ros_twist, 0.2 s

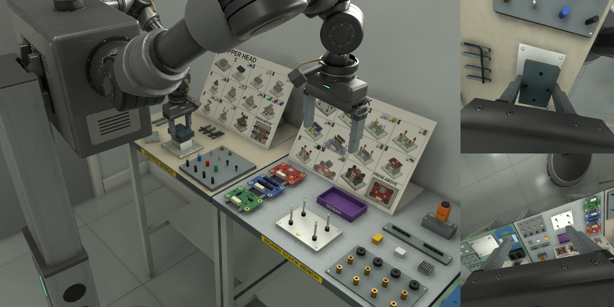R 359 -505 1313, 0 0 -100, 0 100 0, 110. L 437 264 931, 0 0 -100, -99 -11 0, 58. Base. Camera -247 -1032 1774, 48 69 -54, 82 -58 -1

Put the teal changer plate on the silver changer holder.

right_twist: {linear: {x: 0.000, y: 0.000, z: 0.000}, angular: {x: 0.00, y: 0.00, z: 0.00}}
right_gripper: {position: 0.110}
left_twist: {linear: {x: 0.000, y: 0.000, z: -0.021}, angular: {x: 0.00, y: 0.00, z: 0.00}}
left_gripper: {position: 0.048}
cmd_vel: {linear: {x: 0.000, y: 0.000}, angular: {z: 0.00}}
